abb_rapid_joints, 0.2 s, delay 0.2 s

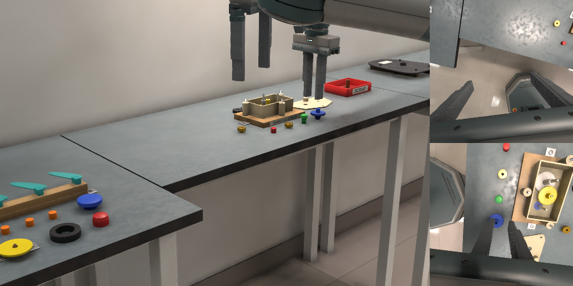R joints 94 39 -96 113 -89 86 7, 553 -172 74, 1 0 -100, 92 -40 1, 30. L joints 106 48 -88 108 104 -100 62, 559 259 231, 0 0 -100, 0 -100 0, 128. Torso joints 564. Camera 91 1384 491, 42 -85 -33, -90 -44 -1
T_ROB_R: MoveAbsJ [93.8,39.3,-95.7,113.3,-89.2,85.7,7.3], vmax, fine, tool0;
T_ROB_R: g_MoveTo 30.1;
T_ROB_L: MoveAbsJ [105.9,47.7,-87.7,107.9,104.5,-99.8,61.8], vmax, fine, tool0;
T_ROB_L: g_MoveTo 128.0;
Set_torso [563.9];

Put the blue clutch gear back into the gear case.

T_ROB_R: MoveAbsJ [91.6,40.3,-96.3,115.7,-91.3,84.7,8.8], vmax, fine, tool0;
T_ROB_L: MoveAbsJ [105.6,47.7,-87.9,108.2,104.2,-99.5,61.9], vmax, fine, tool0;
Set_torso [566.7];
